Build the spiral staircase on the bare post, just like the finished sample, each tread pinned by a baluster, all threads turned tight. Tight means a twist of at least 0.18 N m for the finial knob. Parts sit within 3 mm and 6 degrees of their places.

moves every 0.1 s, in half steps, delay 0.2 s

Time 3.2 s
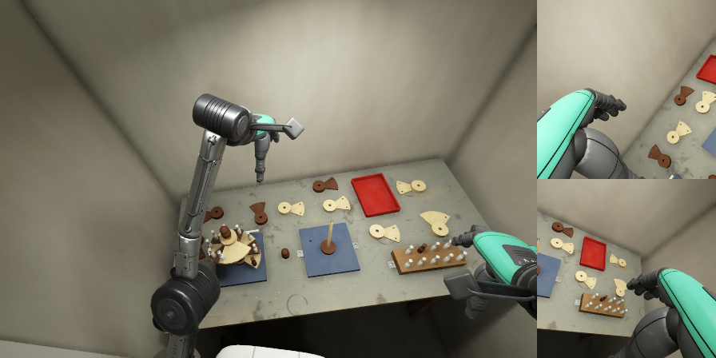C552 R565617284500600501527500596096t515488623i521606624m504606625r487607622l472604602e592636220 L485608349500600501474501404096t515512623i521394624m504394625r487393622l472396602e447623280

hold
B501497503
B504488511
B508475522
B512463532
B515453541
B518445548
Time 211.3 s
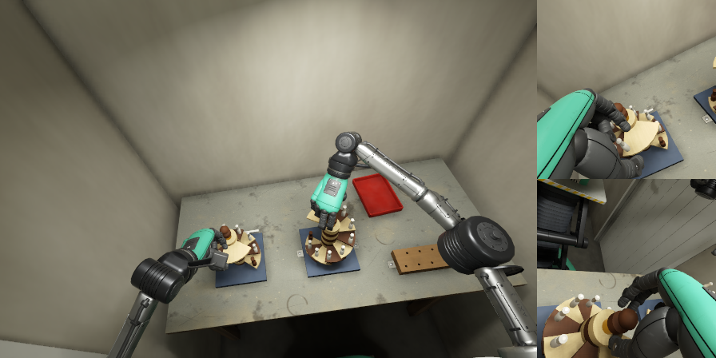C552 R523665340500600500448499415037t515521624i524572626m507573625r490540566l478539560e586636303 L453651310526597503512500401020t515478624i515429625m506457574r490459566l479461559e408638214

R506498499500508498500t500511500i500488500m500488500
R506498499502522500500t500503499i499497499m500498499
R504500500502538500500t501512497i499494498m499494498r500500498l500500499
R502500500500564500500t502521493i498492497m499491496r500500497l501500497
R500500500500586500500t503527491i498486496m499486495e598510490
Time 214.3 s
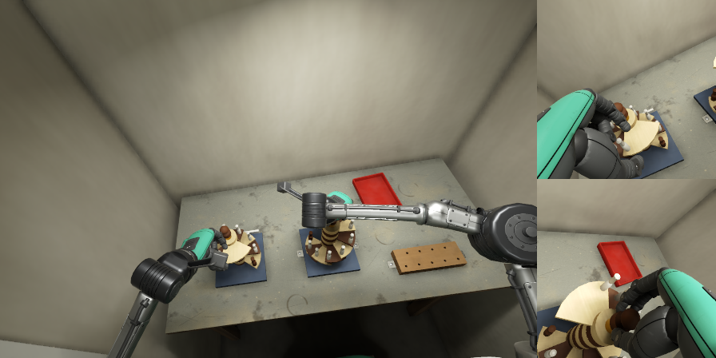C552 R523666340500600501568499573019t515530624i524563625m505564625r490542556l478542551e588614299 L453651310526597503512500401020t515478624i515429625m506457574r490459566l479461559e408638214

R502498498498440500500t499499500i500502500m500502500e557494496
R500500498500414502500t499499500i500502500m500503500
R500500498500400502500t499495500i500506500m500506500r500500501l500499501
R500500498500396502500t499493499i500506500r500498503e594518488
R502500500500396500500t499495500m501504500r500499506l501498505
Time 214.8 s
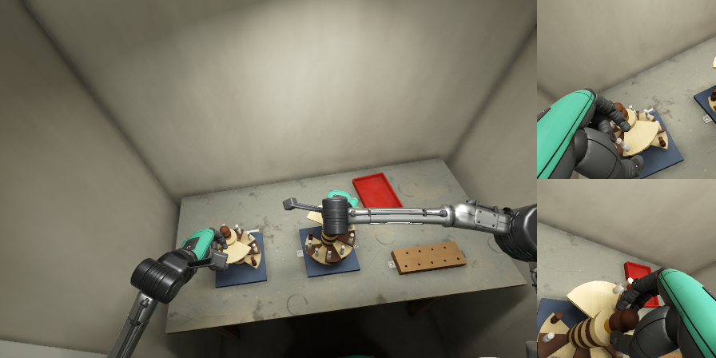C552 R523666340501600500534500594024t516527624i524566625m505566625r490542556l478542551e599613298 L453651310526597503511500401020t515478624i515429625m506457574r490459566l479461559e408638214

R500498500500398500500l501499504
R500498500500398502500r500500503l501498504
R500500500500396502500r500500502l500500504e547542493
R502500500500396502500r500500502l500500504
R500500500498398502500r500500502
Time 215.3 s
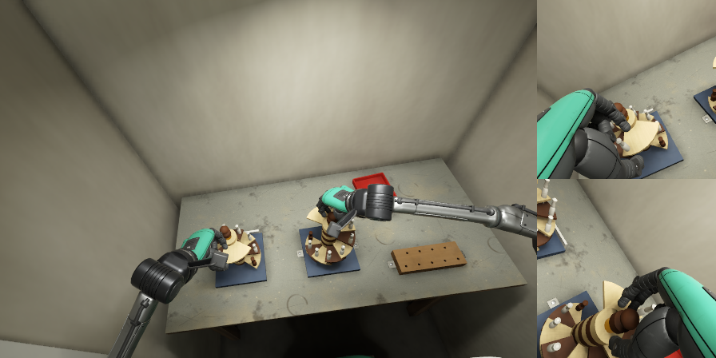C552 R523666340502600500437501578036t515521624i524572625m506572625r490540562l479539556e619621296 L453651310526597503512500401020t515478624i515429625m506457574r490459566l479461559e408638214

R500502502498398502500r500500502
R500500502498398502500r500500502
R500500502500398502500
R500500500500398502500e423518526
R500502500500398502500
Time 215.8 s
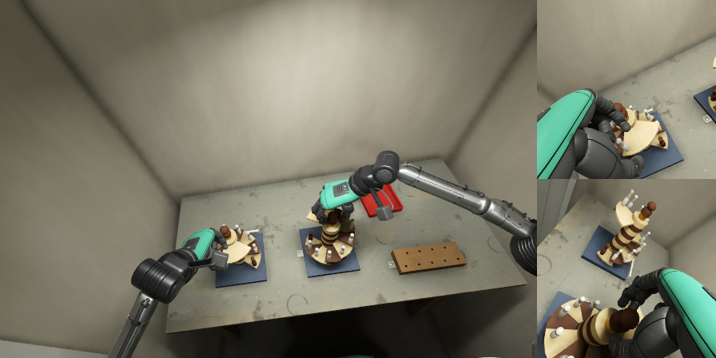C552 R524665340501600500400501496036t515521624i524572625m506572625r490540565l479539560e617633299 L453651310526597503512500401020t515478624i515429625m506457574r490459566l479461559e408638214

R498500500500402500500
R498500498500418500500 L500500500
R500500498500438500500
R502500500500462498500
R500500500500478498500
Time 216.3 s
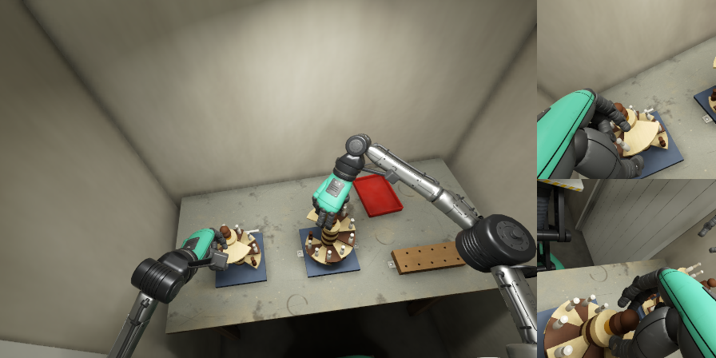C552 R523665340499600500436500423036t515521624i524572625m506572625r490540566l479539560e594636304 L453651310526597503512500401020t515478624i515429625m506457574r490459566l479461559e408638214

hold
hold
hold
R502500500500504500500t500506500i500495500m500495500
R502498502500508500500t500511500i500489500m500490500e512494499
R502498502500520500500t500509500i500492500m500492500
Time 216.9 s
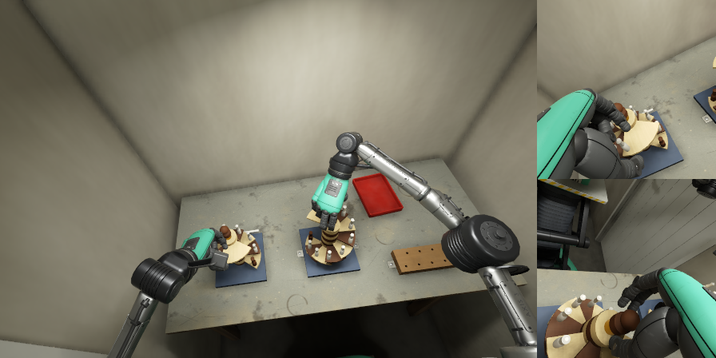C552 R523665340500600500448500415036t515521624i524572625m506572625r490540566l479539560e587635303 L453651310526597503512500401020t515478624i515429625m506457574r490459566l479461559e408638214

R500500500502538500500t501507498i499497499m500497499r500500499l500500499
R500500500502566498500t502517495i498495498m500493497r500500497l500500497
R502500500500588500500t503526490i498490496m499488495l501500497e602502489
R502498500500600502500t503526490i498488496m499488495r500500497
R500498500502602500500i498487496m499487495r500500497l501501498
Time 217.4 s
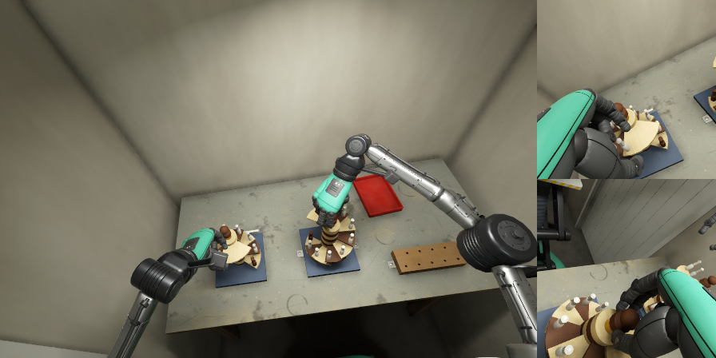C552 R523666340501600501425502434021t515529624i524564625m506566625r490540565l478539559e597636303 L453651310526597503512500401020t515478624i515429625m506457574r490459566l479461559e408638214

R498496500502602500500t503524491m500487495l500500498
R498496500502602500500i498486496r500500497l500500498e563462471
R500496500500602502500i498487496r500500497l500500498
R500498500500602500500
R498498500500602500500r500501498l500501498
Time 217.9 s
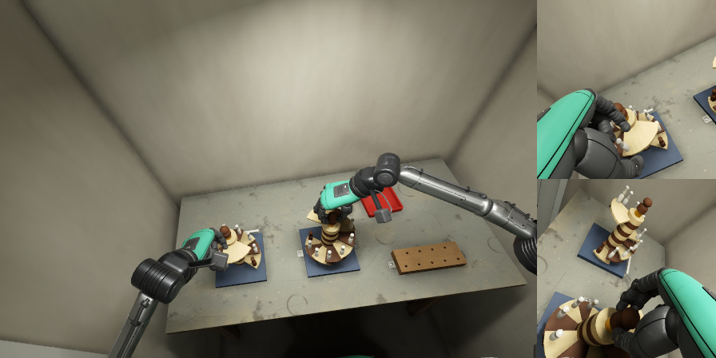C552 R524666340501600501402501519018t515531624i524564625m506565625r490540560l479540555e620631298 L453651310526597503512500401020t515478624i515429625m506457574r490459566l479461559e408638214

R498498500500604500500e472444497
R498498500500604500500
R498498502500604500500r499501498l500501498
R500498502500604500500e420464512
R500498502500602498500
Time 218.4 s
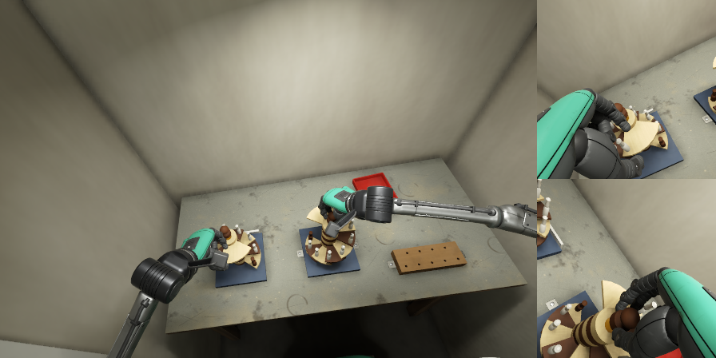C552 R524666340500600500449500586018t515531624i525564625m506565625r491541558l479541552e617618295 L453651310526597503512500401020t515478624i515429625m506457574r490459566l479461559e408638214

R500498502500602498500t502525490r500502499
R502498502500604498500e403486506
R502498502498604500500
R502498502498600500500e406492494
R502498500498584498500e421490487
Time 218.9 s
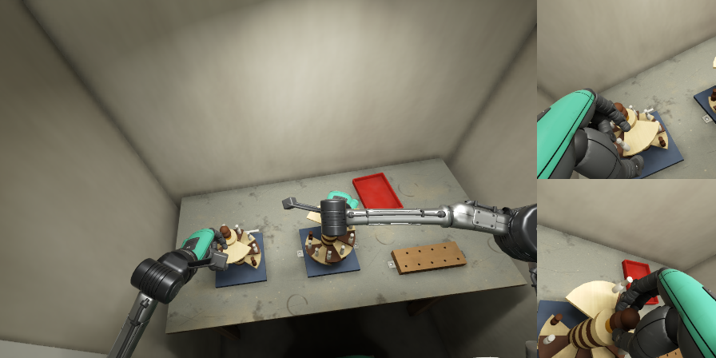C552 R523666340500600501547499588018t514530624i524563625m506564625r490543556l478542551e595612298 L453651310526597503512500401020t515478624i515429625m506457574r490459566l479461559e408638214

R502498500498562498500e439488485
R504498500498540500500
R504498498498524502500
hold
hold
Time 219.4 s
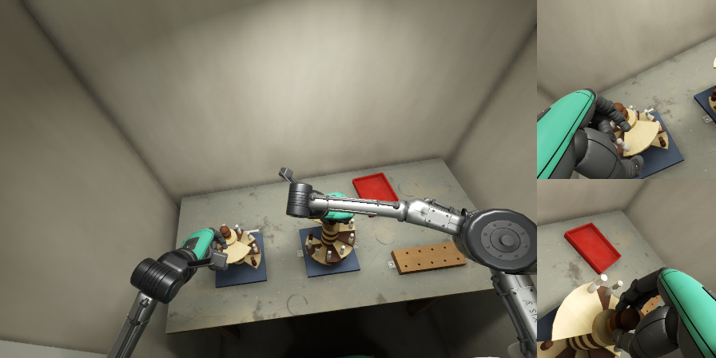C552 R523666341501600501590499543018t513530624i524563625m506564625r490543555l478542551e577610296 L453651310526597503512500401020t515478624i515429625m506457574r490459566l479461559e408638214

R504496500498498500500t503520493i498492497m500492496
R504496500498494500500t501507498i499497499m500497499
R504496500498486500500t500499500i500501500m500501500
R502498498498470502500i500502500
R502498498498440502500t499500500i500502500m500502500e549478497
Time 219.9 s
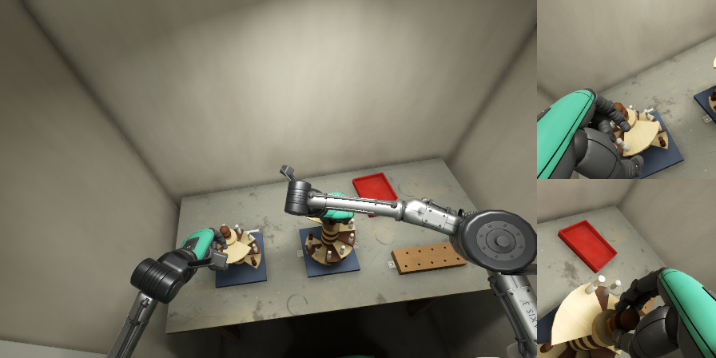C552 R523666341501600501592499539019t514529624i524563625m506564625r490543555l478542551e577611296 L453651310526597503512500401020t515478624i515429625m506457574r490459566l479461559e408638214

R500500498498412502500t499500499i500503500m500503500
R500500498498400502500t500496499i500506500m500506500r500499501l500499501
R500500498498396502500t500495499i500506500m500506500r500499502e597492494
R500500498498394500500t501494500i500505500r500498506l500499504
R498500498500396500500t501498501i500503501r500499504l500499504
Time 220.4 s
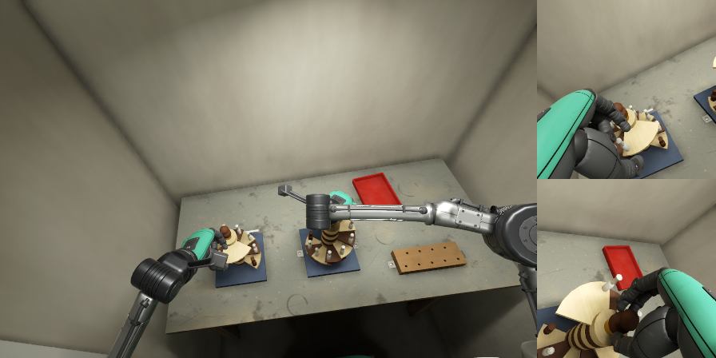C552 R524666341501600501555499583027t514525624i524567625m506568625r490543556l478541551e591607296 L453651310526597503511500401020t515478624i515429625m506457574r490459566l479461559e408638214

R498502498500396502500r500498507l501499506e591528492
R500502498498396502500r500499505
R502500498498396502500r500499505l500500503
R502500500498396502500r500500502l500500502
R502500502498398502500
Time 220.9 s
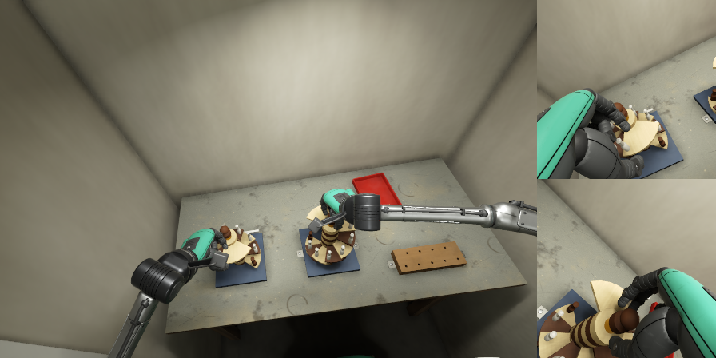C552 R523666340501600501465500593036t515521624i524572626m506572625r490540564l479539557e614611294 L453651310526597503512500401020t515478624i515429625m506457574r490459566l479461559e408638214

R500500502498400502500e511552513
R500500502498398502500
R500500502498396502500
R500502500498396502500
R500500500498396502500e427530528
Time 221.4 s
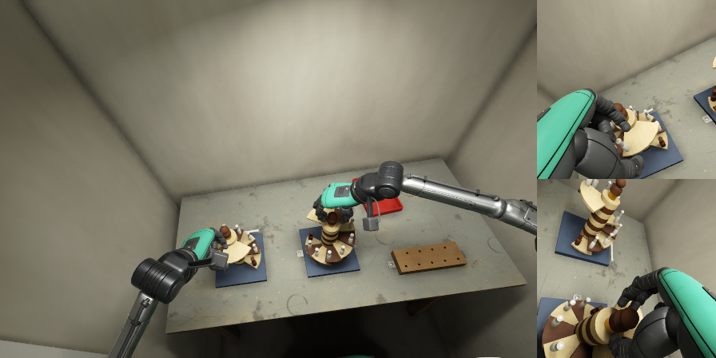C552 R524665340502600501404502527036t515521624i524572626m506572625r490540566l478539559e620625296 L453651310526597503512500401020t515478624i515429625m506457574r490459566l479461559e408638214

R498500500500396502500
R498500500500398502500
R498500500498416500500
R500500500498436500500e419490503
R500500500500458498500
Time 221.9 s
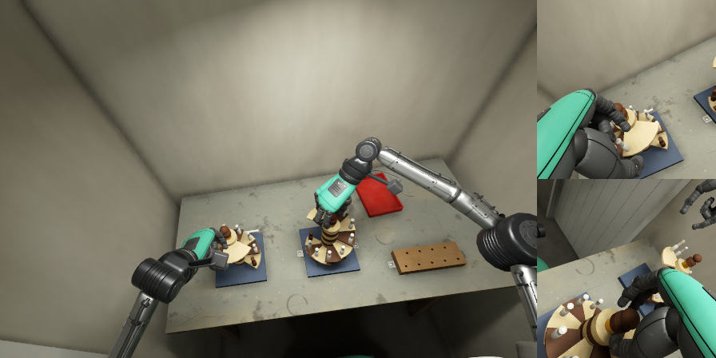C552 R524666340500600501421500438036t515521624i524572626m506572625r490540566l478539559e600634303 L453651310526597503512500401020t515478624i515429625m506457574r490459566l479461559e408638214

R502500500502476498500
hold
R500500500
hold
R500500500500500500500
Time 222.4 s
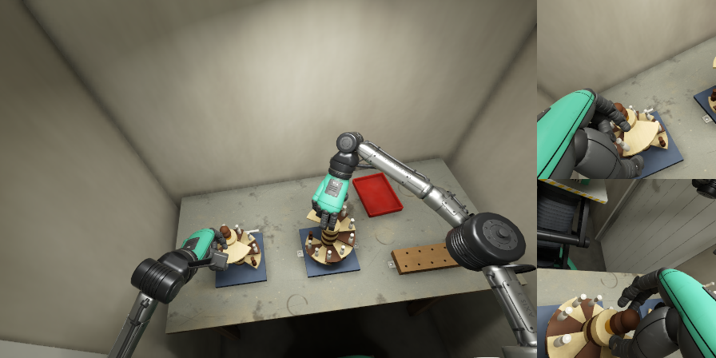C552 R524666340500600500448500415036t515521624i524572626m506572625r490540566l478539559e588632303 L453651310526597503512500401020t515478624i515429625m506457574r490459566l479461559e408638214

hold
Rt500503500i499497500m500499501
R500500500500502500500t500508500i499491500m500493501
R500500500500508500500t500512500i500489500m500489500
R500498500500520500500t501507499i500496499m500497499
R500498500500536500500t502515495i499494497m500495497r500500498l501500498
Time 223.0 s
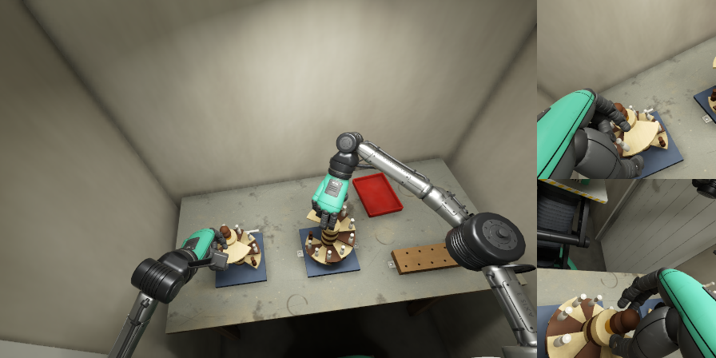C552 R524666340500600500447500415031t515524624i524569626m506570626r490540566l478539559e588632303 L453651310526597503512500401020t515478624i515429625m506457574r490459566l479461559e408638214

R500500500500562498500t503525490i498489495m500491495r500500497
R500498498502586500500t504527490i498487496m500489496l501500497e602500489
R500496498502598500500r500500497
R500496498500602500500i498486496r500500497l500500498e596478472
R500498498500602502500m499489496r500500497l500500498
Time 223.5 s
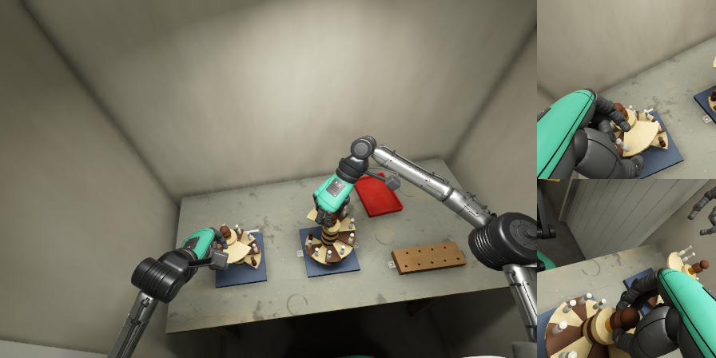C552 R524666341501600501416501446019t514530624i524564625m506564624r490540563l479539557e603633303 L453651311526597503511500401020t515478624i515429625m506457574r490459566l479461559e408638214

R500498498502602502500r500500497l500500498
R498498498502600500500e539444472 Le500500502
R498498500500598500500r500501497l500501498
R498498500500598500500
R498498500502598498500
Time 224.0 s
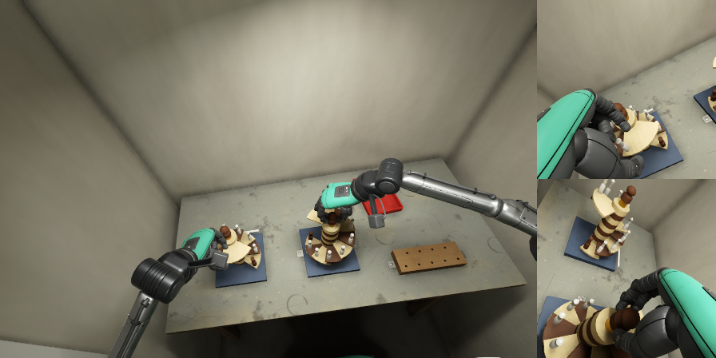C552 R524666340501600500406500535019t514530624i524564625m505564624r491540559l479540554e621624296 L453651310526597503512500401020t515478624i515429625m506457574r490459566l479461559e408638214

R498498500502600498500r499501499l500501498e452442497
R498498500500602498500
R498498502500604498500e415452505
R500498502500604496500t506525490r500501499
R500498502500604496500
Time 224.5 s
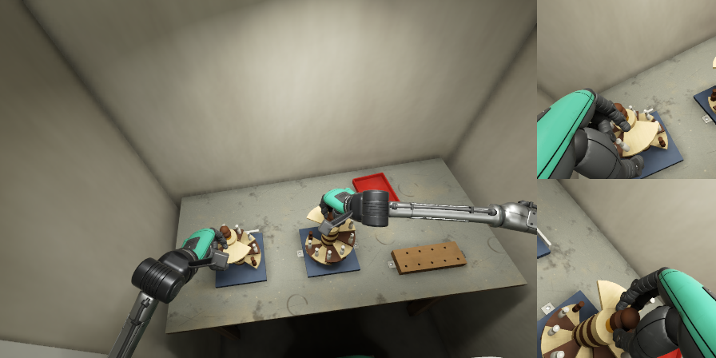C552 R524666340499600499469500595018t514531624i524564625m505564624r490541557l478541551e614610293 L453651310526597503512500401020t515478624i515429625m506457574r490459566l479461559e408638214

R500498502500604496500e399488505
R502498502500604496500
R502498502500602496500e401508501
R502496502498588496500
R502496502498568498500
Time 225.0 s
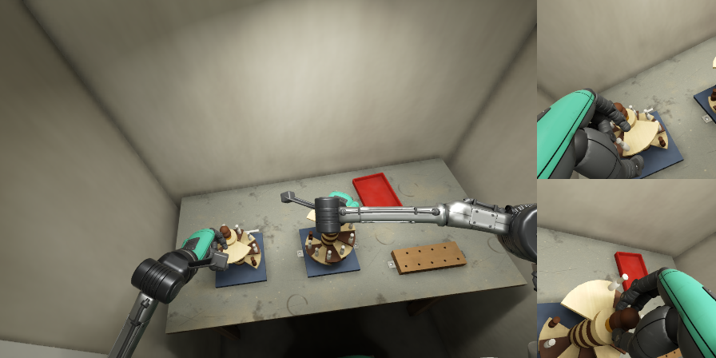C552 R523666340499600500558500581018t515530624i524564625m505563624r490542556l478541551e590605295 L453651310526597503512500401020t515478624i515429625m506457574r490459566l479461559e408638214

R504498502500546498500
R504496502500528498500
R504496502500516498500
hold
hold
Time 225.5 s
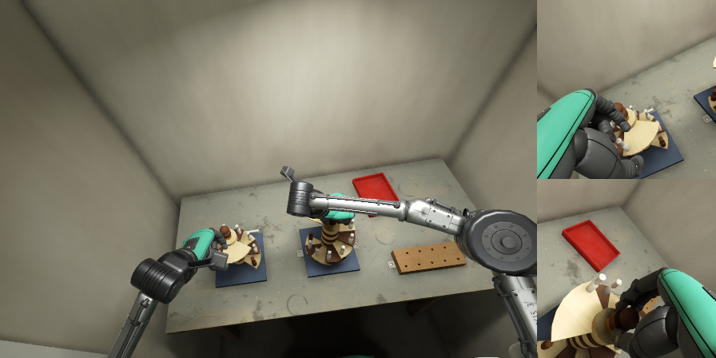C552 R523666340500600501592500539018t515530624i524564625m505563624r490542556l478541551e577609295 L453651310526597503512500401020t515478624i515429625m506457574r490459566l479461559e408638214

R504496502498498498500t503517494i498491497m500494497r500501500
R504496502498494498500t501504499i500498499m500499499r500501500
R504496500500484500500t500499500i500501500m500501500r500499500
R502496500500470500500t500499500i500502500m500502500r500499500
R502498500500440500500t500499500i500502500m500502500e545478497
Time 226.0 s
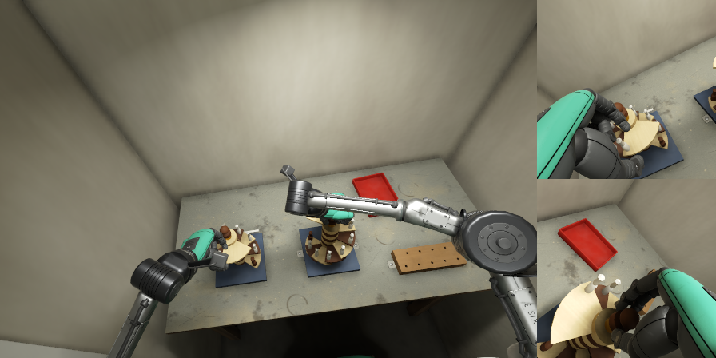C552 R523666340500600500592500539020t515529624i524564625m505563624r490543556l478541551e576609295 L453651310526597503512500401020t515478624i515429625m506457574r490459566l479461559e408638214

R500500500500414500500t500499500i500503500m500503500
R500498498500400500500t499494500i500506501m500507501r500499502l500499501e585480495
R500498498500396500500t499494500r500498503l500498505
R500498498500396500500t500496500i500504500m501505501r500499506l500499504
R500502500498398502500e595518494
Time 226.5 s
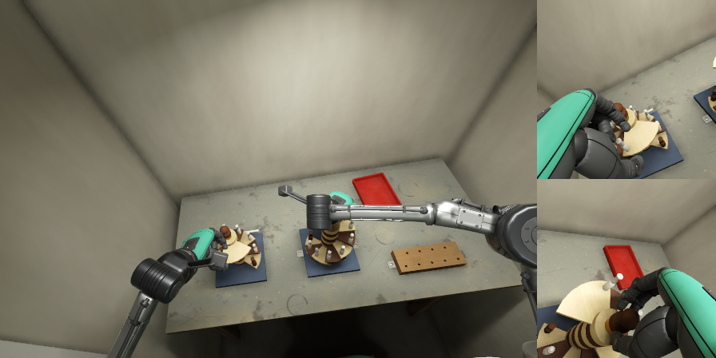C552 R524666341500600500562499578026t515526624i524567625m505566624r490542556l478541551e591605295 L453651310526597503511500401020t515478624i515429625m506457574r490459566l479461559e408638214

R500500500498398502500r500500503l501500502
R502498500500398502500r500500502
R502500500500398502500r500500502l500500502e569546495
R502500502500398502500r500500502l500500502
R502500504500398502500r500500502
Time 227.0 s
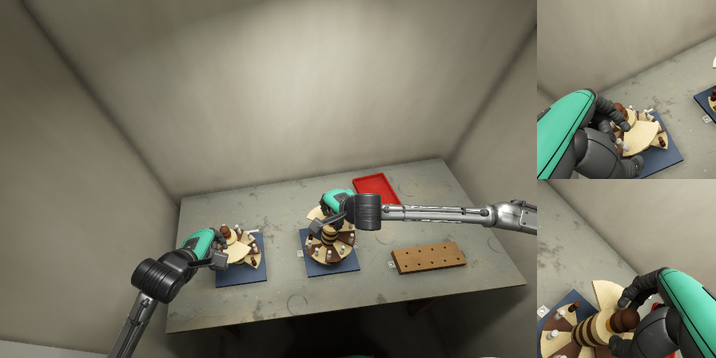C552 R523666340501600500473500596036t515521624i524572625m506572625r490540562l478540556e615611293 L453651310526597503512500401020t515478624i515429625m506457574r490459566l479461559e408638214

R502500504498400502500r500500502l500500502
R502502504498400500500
R500502502498398500500e465550526
R498500500498396502500
R498500500498396502500l501499501
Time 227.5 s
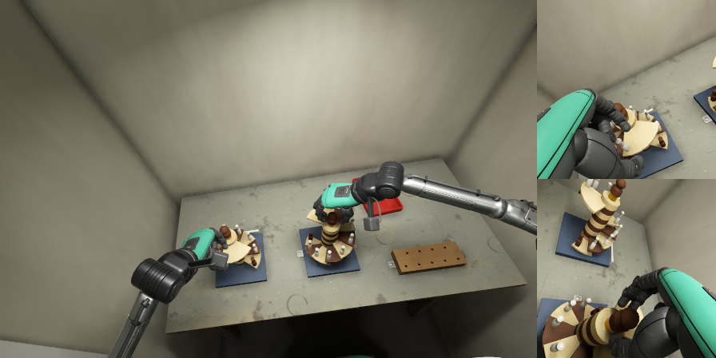C552 R524666340501600501404501527036t515521624i524572625m506572625r490540566l478540559e621625296 L453651310526597503512500401020t515478624i515429625m506457574r490459566l479461559e408638214

R500502500500396500500
R500500500500398500500e395506521
R498500500500416500500
R498500500500436500500
R500498500500458498500
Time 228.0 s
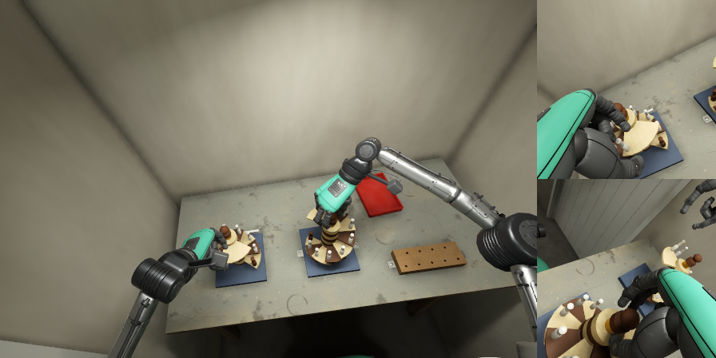C552 R524666340500600500421500438036t515521624i524572625m506572625r490540566l479539560e600633303 L453651310526597503512500401020t515478624i515429625m506457574r490459566l479461559e408638214

R502500498500476498500
R502500500500490498500
hold
hold
R500500500500504500500t500502500i499498500m500498500
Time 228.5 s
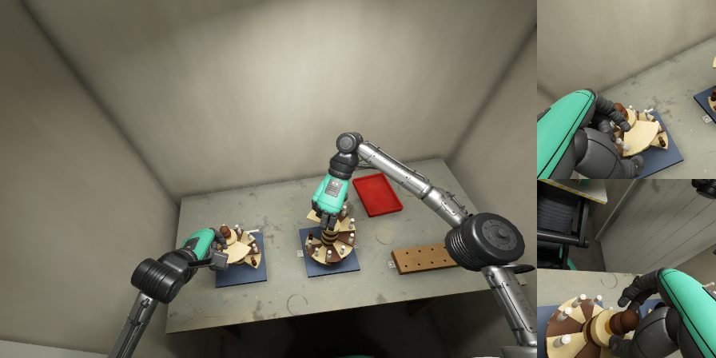C552 R524666340500600500448500415036t515521624i524572625m506572625r490540566l479539560e587633303 L453651310526597503512500401020t515478624i515429625m506457574r490459566l479461559e408638214

R500500500500508500500t500507500i499493500m500492500
R500500500500522500500t500511500i500489500m500489500
R500500500502538500500t500503500i500499500m500498500e552498500
R502498500502564500500t501511498i499496499m500496498r500500498l500501498
R502498500500588500500t502520493i498493497m499491495r500500497l500500497e602494487
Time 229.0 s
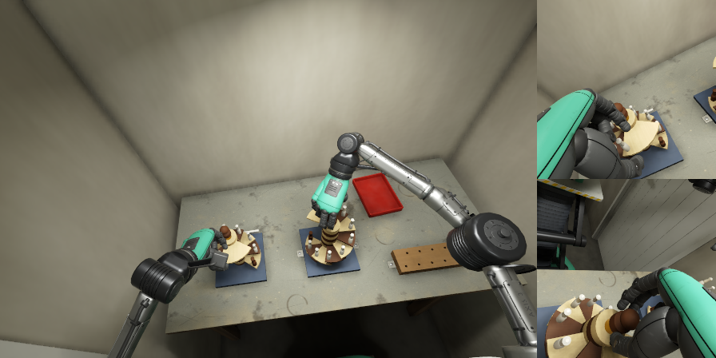C552 R523666340501600500442500419024t515527624i524566625m506565626r490540566l479539560e590633304 L453651310526597503512500401020t515478624i515429625m506457574r490459566l479461559e408638214

R502500500500600500500t503526490i498488496m499487494l501500497
R500498498502602500500i499488496r500500497l501500497
R500498498502604500500t503524491i498486496m500487495r500500497e578466470
R500498500502602502500l500500498
R498498498502600502500r500500497l500500498
